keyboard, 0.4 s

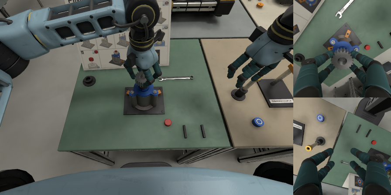R 280 328 258, 0 100 0, -91 0 -40, 40, tips 19 -28 131, 19 28 131, -19 28 131, -19 -28 131. L -13 377 294, 0 100 0, 76 0 -65, 38, tips 19 27 131, 19 -27 131, -19 -26 131, -19 27 131. Base. Camera 543, 0 87 49, 100 0 0

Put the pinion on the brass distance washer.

L> f13 x15
